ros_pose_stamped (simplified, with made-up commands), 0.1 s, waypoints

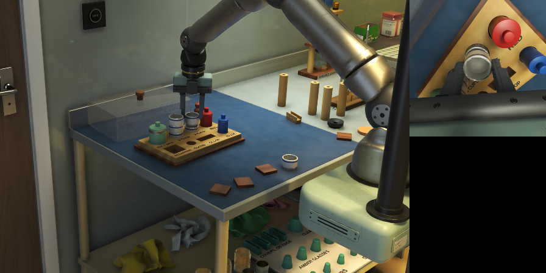R 652 44 77, 0 0 -100, -70 -71 0, 41. Camera -627 1219 738, 66 -64 -39, -68 -73 3
pose: {position: {x: 0.6523, y: 0.0438, z: 0.0773}, orientation: {x: -0.924, y: 0.381, z: 0.000, w: 0.002}}
gripper: {position: 0.0410}

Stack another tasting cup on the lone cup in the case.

pose: {position: {x: 0.6524, y: 0.0439, z: 0.0667}, orientation: {x: -0.925, y: 0.381, z: 0.002, w: 0.001}}
gripper: {position: 0.0370}
